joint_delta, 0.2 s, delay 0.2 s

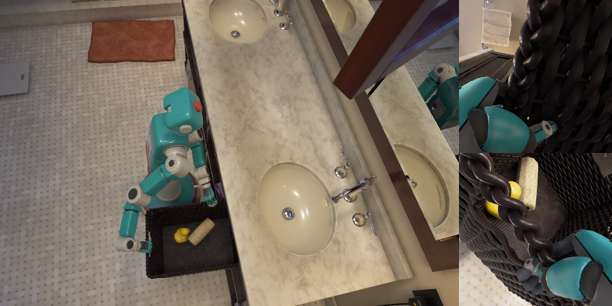R joints -45 11 95 62 91 -91 -104, -116 -404 159, -6 -3 -100, 100 -8 -6, 0, tips 9 44 74, 13 25 79, 3 23 77, -8 28 80, -18 31 71. L joints 42 -14 -87 84 6 -31 -2, 209 -269 186, 36 -49 -79, 19 87 -45, 3, tips 10 -24 82, 13 -36 81, 4 -37 82, -8 -38 80, -17 -41 72. Torso joints 118. Camera 63 -691 1679, 17 41 -90, 97 -21 9

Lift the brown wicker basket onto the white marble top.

R457472532481535449471500t507518482i499487491m500497498r500501500l498498500 L470544498616487450509497t507464470i499516491m500507496r500505498l500503499
